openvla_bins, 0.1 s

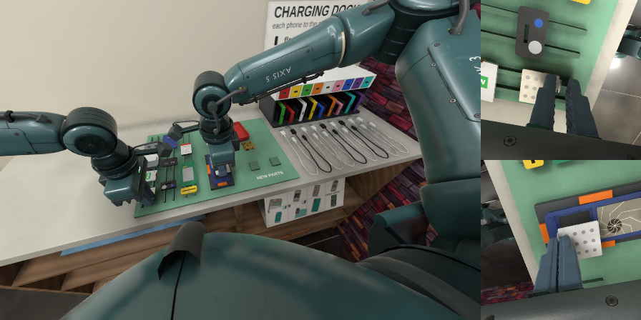R -49 29 428, 0 67 74, -29 -71 64, 0. L -233 97 405, 0 68 74, 27 71 -65, 12. Base. Head -15 47. Camera 394, 0 -68 -74

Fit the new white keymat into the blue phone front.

127 128 128 128 128 128 0 128 128 128 128 128 128 28 128 128 128 128 128
